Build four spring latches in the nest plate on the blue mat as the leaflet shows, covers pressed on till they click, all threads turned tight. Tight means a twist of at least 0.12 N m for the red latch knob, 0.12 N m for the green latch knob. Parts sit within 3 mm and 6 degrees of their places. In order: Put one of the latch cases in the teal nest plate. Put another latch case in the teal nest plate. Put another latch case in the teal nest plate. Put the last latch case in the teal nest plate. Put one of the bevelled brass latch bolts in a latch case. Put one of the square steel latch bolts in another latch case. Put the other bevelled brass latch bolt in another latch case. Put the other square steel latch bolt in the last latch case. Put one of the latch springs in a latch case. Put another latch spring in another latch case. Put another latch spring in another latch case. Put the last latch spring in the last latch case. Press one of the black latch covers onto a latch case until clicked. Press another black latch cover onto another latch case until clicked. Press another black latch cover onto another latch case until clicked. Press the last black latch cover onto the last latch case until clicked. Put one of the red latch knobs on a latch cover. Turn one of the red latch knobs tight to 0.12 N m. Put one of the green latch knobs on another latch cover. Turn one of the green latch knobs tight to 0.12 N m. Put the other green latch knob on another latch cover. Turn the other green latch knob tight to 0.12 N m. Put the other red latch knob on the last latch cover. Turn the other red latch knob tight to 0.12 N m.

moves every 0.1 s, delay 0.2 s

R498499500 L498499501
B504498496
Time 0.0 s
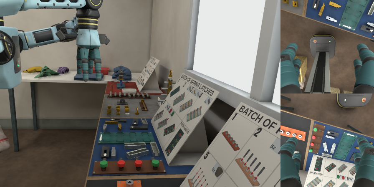C514 R462526426500600500461500592112t519434631i519566631m481566631r481434631e411484370 L446530497500600500539500408112t519566631i519434631m481434631r481566631e402494557

B513492485
L501500500 B525484470
R504502499 L504502498 B536477458
B544471449
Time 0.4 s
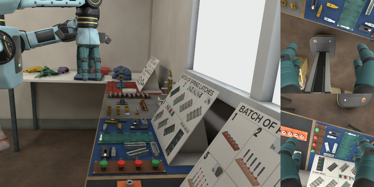C514 R463526422500600500464500593112t519434631i519566631m481566631r481434631e412484368 L450530494500600500536500407112t519566631i519434631m481434631r481566631e406494555

B547469445
B546469446
B541472451
B533478460
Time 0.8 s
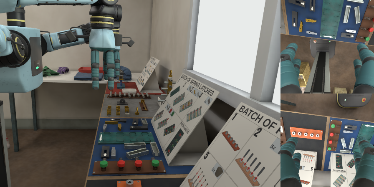C514 R476527402499600500477500597112t519434631i519566631m481566631r481434631e416484355 L473531475499600500523500403112t519566631i519434631m481434631r481566631e439494541

B523486472
B511493487
hold
hold
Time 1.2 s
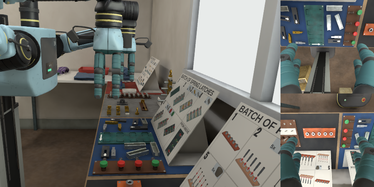C514 R484527381500600501490499599112t519434631i519566631m481566631r481434631e418484344 L490531454500600501510501401112t519566631i519434631m481434631r481566631e463494526

hold
hold
hold
hold
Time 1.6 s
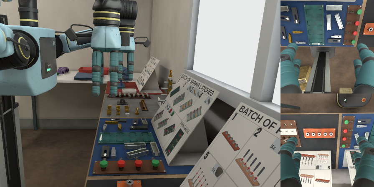C514 R482526383500600500489500599112t519434631i519566631m481566631r481434631e418484343 L488530455500600500510500401112t519566631i519434631m481434631r481566631e464494525

hold
hold
hold
hold
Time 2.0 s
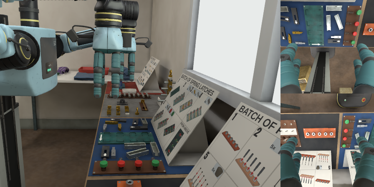C514 R483526382500600500489500599112t519434631i519566631m481566631r481434631e419484343 L489530455500600500511500401112t519566631i519434631m481434631r481566631e464494525

L501501506t500497500i500504500m500504500r500496500
L502502512t500495500i500505500m500505500r500495500e498497512
L503504522t500495500i500505500m500505500r500495500e497494519
L505506530t500495500i500505500m500505500r500495500e497496524
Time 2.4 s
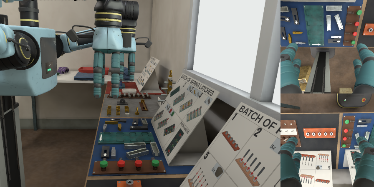C514 R483527382500600500489500599112t519434631i519566631m481566631r481434631e419484343 L489531455500600500511500401112t519565631i519436631m481436631r481564631e464494525

L508508539t500495500i500505500m500505500r500495500
L510511546t500497500i500502500m500502500r500497500
L512512553t500490502i500515503m500515503r500485503
L513514559t500499500i500502500m500502500r500498500
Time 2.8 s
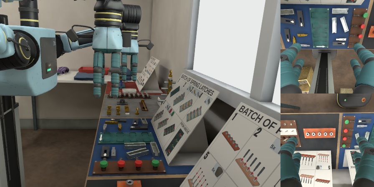C514 R483526382500600500489500599112t519434631i519566631m481566631r481434631e419484343 L492533465500600500511500401100t519558631i519442631m481442631r481558631e464493533

L513515562t500491501i500515502m500515502r500485502
L513517562t500503499i500495499m500495499r500504499
L513521561i500495498m500495498r500505498
L513524560r500508498
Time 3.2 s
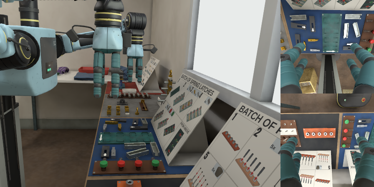C514 R483526382500600500489500599112t519434631i519566631m481566631r481434631e419484343 L497538484500600500511500401085t519552632i519451633m481451633r481549633e461496548

L513526559
L512527558
L511526555
L510524551
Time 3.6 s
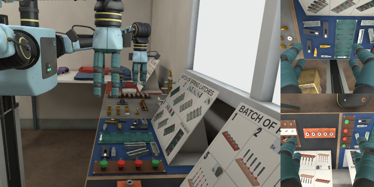C514 R483526382500600500489500599112t519434631i519566631m481566631r481434631e419484343 L502545503500600500511500401095t519556631i519444631m481444631r481555631e455502561

L509521544
L508517536
L506513527
L503509520
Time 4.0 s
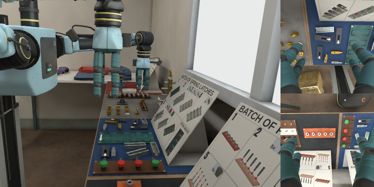C514 R483526382500600500489500599112t519434631i519566631m481566631r481434631e419484343 L506553519500600500510500401096t519556631i519444631m481444631r481556631e449506569

L501505512
L500502506
hold
hold
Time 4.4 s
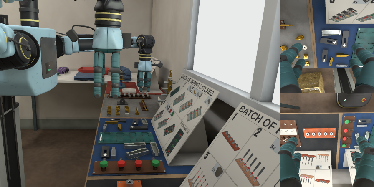C514 R483526382500600500489500599112t519434631i519566631m481566631r481434631e419484343 L507556525500600500510500401096t519556631i519444631m481444631r481556631e447508572

hold
hold
hold
L498499500
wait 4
R499500499501499500500
R500502497503496499500
R503506494506490499500e499513495
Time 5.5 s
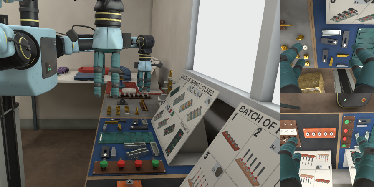C514 R483526382500600500489500599112t519434631i519566631m481566631r481434631e419484343 L507556525500600500511500401096t519556631i519444631m481444631r481556631e447508572

R506511492509484498500e498519493
R509517491512477497500e500526492
R512523494514469495500e505537491
R516529500516461493500e511544492
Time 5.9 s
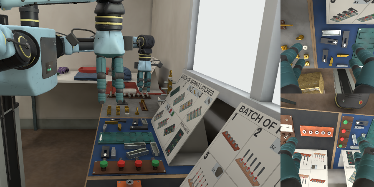C514 R485529380501600508477493597112t519434631i519566631m481566631r481434631e418488342 L507556525500600500511500401096t519556631i519444631m481444631r481556631e447508572

R520535510517453490500e518549494
R525538523517445487500e528553500 Le499497499
R528539537516438483500e539552506
R530538552514431480500e548545514
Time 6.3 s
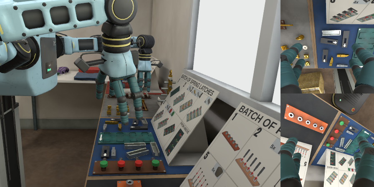C514 R491538381501596527437480575112t519434631i519566631m481566631r481434631e420501339 L507556525500600500511500401096t519556631i519444631m481444631r481556631e447508572

R531534564510426477500e556533522
R530528571506422475500e561520529
R527522573502421473500e563505535
R524516570498422473500e559492538
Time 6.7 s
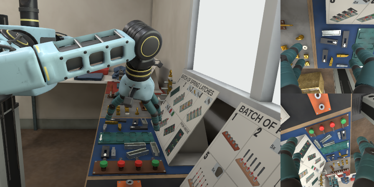C514 R500550394495592540402488516112t519434631i519566631m481566631r481434631e434517342 L507556525500600500511500401096t519556631i519444631m481444631r481556631e447507572

R521511562493425474500e555480541
R519507552489429476500e548473541
R518503539487436479500e539469540 Le501501499
R517500528485444482500e530467536
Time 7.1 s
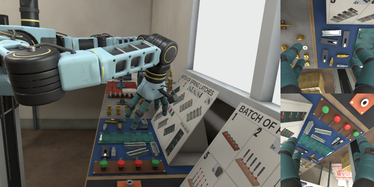C514 R510557419488595529434515427112t519434631i519566631m481566631r481434631e454517354 L507556525500600500511500401096t519556631i519444631m481444631r481556631e447507572

R516497518485453485500e522469531
R513496511487464488500e516473526
R510496505490475492500e509481517
R505496502494485495500e505489510 L499499500
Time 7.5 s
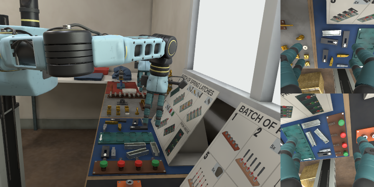C514 R516557427495600508493507401112t519434631i519566631m481566631r481434631e466507365 L507556525500600500511500401096t519556631i519444631m481444631r481556631e447507572

Re503494506
hold
hold
hold
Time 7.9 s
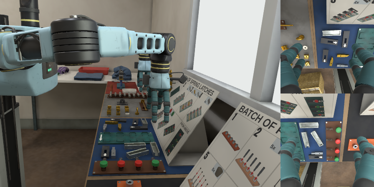C514 R518556428500600500510500401112t519434631i519566631m481566631r481434631e468502370 L507556525500600500511500401096t519556631i519444631m481444631r481556631e447507572

R499500500
hold
hold
R498500499
hold
R498499500
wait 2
R499501501500502500500t500511500i500490500m500490500r500510500 Lt500490500i500512500m500512500r500489500
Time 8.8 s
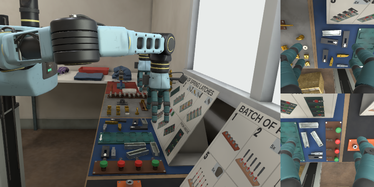C514 R518556428500600500510500401112t519434631i519566631m481566631r481434631e468502369 L507556525500600500511500401096t519556631i519444631m481444631r481556631e447507572

R499502501500505500500t500512500i500488500m500488500r500512500 Lt500489500i500513500m500513500r500488500
R499504503500509500500t500511500i500489500m500489500r500511500 Lt500489500i500513500m500513500r500488500
R499505504500513500500t500510499i500490499m500490499r500510499 Lt500489500i500512500m500512500r500489500
R499507506500516500500t500511500i500489500m500489500r500511500 Lt500489500i500513500m500513500r500488500
R499509507500517500500t500511500i500489500m500489500r500511500 Lt500489500i500512500m500512500r500488500
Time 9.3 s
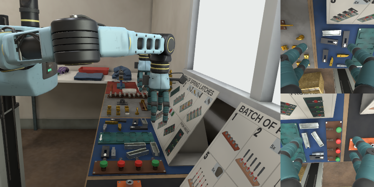C514 R518557429500600500506500400094t519445631i519556632m481556632r481444632e468502370 L507556525500600500511500401075t519546631i519455631m481455631r481546631e447507572

R500511508500518500500t500512500i500488500m500488500r500512500 Lt500488500i500512500m500512500r500488500
R500512509500519500500t500512500i500489500m500489500r500511500 Lt500488500i500512500m500512500r500488500
R500512509500519500500t500512500i500489500m500489500r500511500 Lt500496499i500506499m500506499r500494499
R499512510500519499500t500512500i500488500m500488500r500512500 Lt500484495i500524493m500524493r500476493
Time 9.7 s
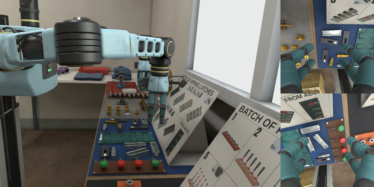C514 R518560431500600500487500401070t519458631i519544631m481544631r481456631e469503371 L507556525500600500511500401049t519533632i519468631m481468631r481533631e447507572

R499512510500519499500t500512500i500488500m500488500r500512500 Lt500495499i500506499m500506499r500493499
R499512510500519499500t500512500i500488500m500488500r500512500 Lt500483495i500522492m500522492r500477492
R500513509500519500500t500512500i500487500m500487500r500513500 Lt500504502i500493503m500493503r500507503
R500513509500518500500t500506500i500488500m500488500r500512500 Li500492503m500492503
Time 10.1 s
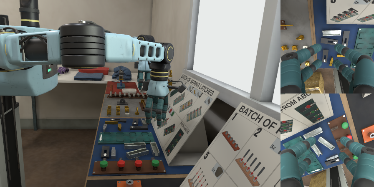C514 R518564434500600500469500405046t519471631i519533631m481533631r481467631e471504374 L507556525500600500511500401024t519521629i519481629m481481629r481519629e447507572

R500513509500518500500t500505500i500494500m500494500r500506500
R499513509500519500500t500502499i500498499m500498499r500502499
R499513509500519500500t500507498i500492497m500492497r500508497
R499513509500519499500t500501500i500497500m500497500r500503500 Lr500501500
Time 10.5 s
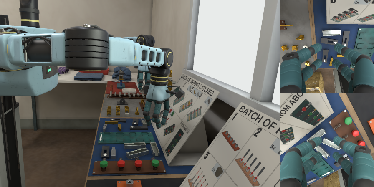C514 R519569437500600500447500415019t519483631i519518632m481518632r481482632e472506376 L507556525500600500511500401026t519522631i519480630m481480630r481521631e447507572

R500513509500519499500
R500513508500519500500i500501501m500501501r500499501
R500513508501519500500
R499513508501518500500t500499500
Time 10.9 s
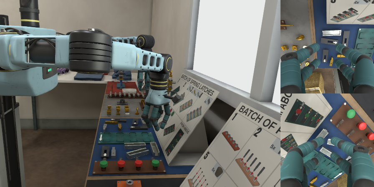C514 R519573440500600500430500429012t519486631i519515631m481515631r481485631e473508379 L507556525500600500511500401029t519523631i519477631m481477631r481523631e447507572

R499513508500518499500
R499513508500519499500e504502511
R500514508500519500500
R500514508500519500500
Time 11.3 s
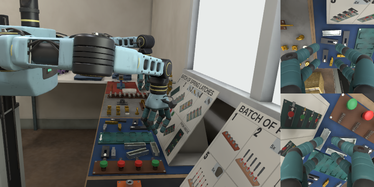C514 R519578443500600500417500445014t519485631i519515631m481515631r481485631e474510381 L507556525500600500511500401029t519523631i519477631m481477631r481523631e447507572

R500514508500519500500
R499513508500518499500
R499513508500518499500
R499513507500516500500
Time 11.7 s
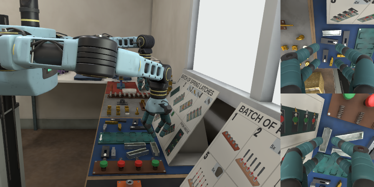C514 R519582446500600500407499464015t519484631i519515631m481515631r481485631e476511385 L507556525500600500511500401029t519523631i519477631m481477631r481523631e447507572

R499513507500514500500
R499512506501510500500
R500510504501507499500
R499508503
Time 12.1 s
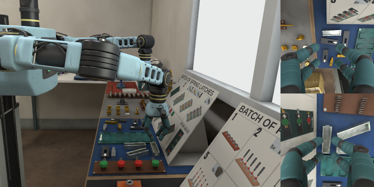C514 R519587448500600500402499482015t519484631i519515631m481515631r481485631e476513388 L507556525500600500511500401029t519523631i519477631m481477631r481523631e446507572

R499507501500501500500
R499505500
hold
hold
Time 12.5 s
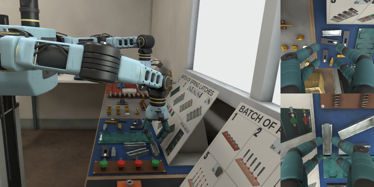C514 R519590449500600500401500488015t519484631i519515631m481515631r481485631e477514389 L507556525500600500511500401029t519523631i519477631m481477631r481523631e446507572

hold
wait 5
R499502499
R499505499500501499500
R499511499
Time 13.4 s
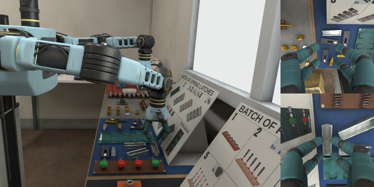C514 R519591449500600500401500488015t519484631i519515631m481515631r481485631e477515389 L507556525500600500511500401029t519523631i519477631m481477631r481523631e446507572

R499514499
R499514499
R499511499
hold
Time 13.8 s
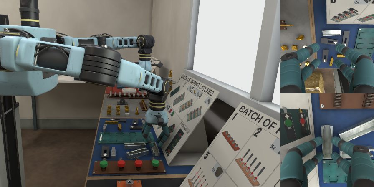C514 R520594449500600500401500489015t519484631i519515631m481515631r481485631e477516389 L507556525500600500511500401029t519523631i519477631m481477631r481523631e446507572

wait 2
Rt500501500i500498500m500498500r500502500
Rt500505499i500493498m500493498r500507498
Rt500506498i500492497m500492497r500509497
Ri500492497m500492497
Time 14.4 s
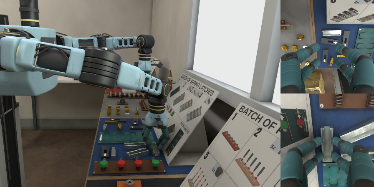C514 R520597449500600500401500489015t519484631i519515631m481515631r481485631e477518390 L507556525500600500511500401029t519523631i519477631m481477631r481523631e447507572

Rt500505498i500492497m500492497r500508497
R499500500t500505498i500492497m500491497r500509497
Rt500506498i500490496m500490496r500510496
R499499500i500489496m500489496r500511496
R499497500
R499492500
R499487501
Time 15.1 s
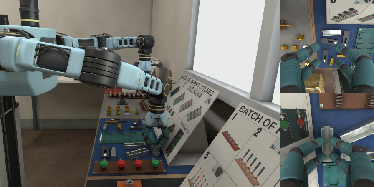C514 R520596449500600500401500489007t519488630i519511630m481512630r481489630e477517390 L507556525500600500511500401029t519523631i519477631m481477631r481523631e447507572

R496483508
R493481517
R490483530
R487487540
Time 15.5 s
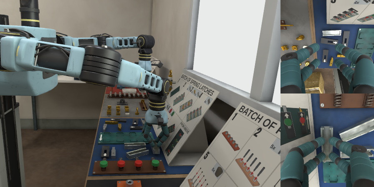C514 R519593450501600500401501489007t519488630i519511630m481511630r481488630e477516390 L507556525500600500511500401029t519523631i519477631m481477631r481523631e446507572

R485493546
R484499547
R485503542
R487505536
